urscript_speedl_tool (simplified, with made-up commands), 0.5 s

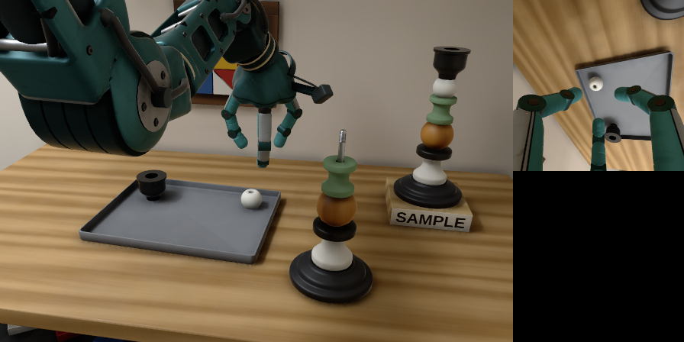R 10 259 688, -2 97 26, -84 12 -52, 51, tips 0 -34 152, 29 17 152, -29 17 152. Base. Camera 1249, 0 40 92, 100 -1 0

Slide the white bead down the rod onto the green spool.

speedl(in_tool([-0.038, 0.006, 0.061, 0.04, -0.06, 0.00]), a=5)
rq_move(167)
set_thumb([0.000, 0.000, 0.000])
set_index([0.000, 0.000, 0.000])
set_middle([0.000, 0.000, 0.000])
set_base([0.000, 0.000, 0.000])
